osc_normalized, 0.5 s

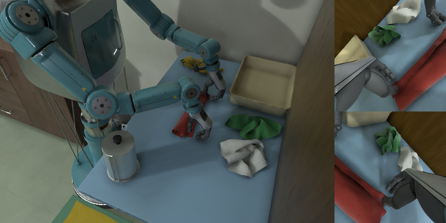R 517 -55 823, -33 0 -94, 94 -1 -33, 20, tips 15 29 124, 21 64 125, 4 64 125. L 515 177 824, -33 3 -94, -94 11 34, 20, tips 15 -29 124, 21 -64 125, 4 -64 125. Base. Camera 661 -713 1582, -26 67 -70, 93 37 0

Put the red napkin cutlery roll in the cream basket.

[0.060, -0.008, 0.152, 0.011, -0.134, -0.007, 0.44, 0.000, -0.018, 0.000, -0.001, 0.025, -0.001, -0.002, 0.031, 0.000, 0.070, 0.050, 0.151, -0.017, -0.157, -0.010, 0.44, 0.000, 0.018, 0.000, 0.000, -0.020, 0.000, 0.000, -0.027, -0.002, 0.000, 0.000, 0.000]
